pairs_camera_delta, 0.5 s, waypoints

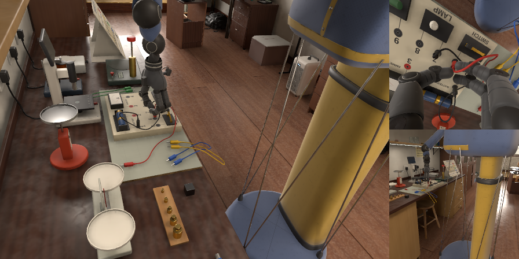R -160 -74 1082, -9 81 58, 71 46 -53, 0, tips 0 -13 158, 15 11 160, -15 9 159. Base. Camera 1431, 9 -80 -59

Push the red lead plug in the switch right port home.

position x=+0 y=+6 z=+6 thumb thumb_x=+0 thumb_y=+5 thumb_z=-3 index index_x=+0 index_y=-5 index_z=-2 middle middle_x=+0 middle_y=-4 middle_z=-2 | base forward=+0 left=+0 turn_left=+0.0
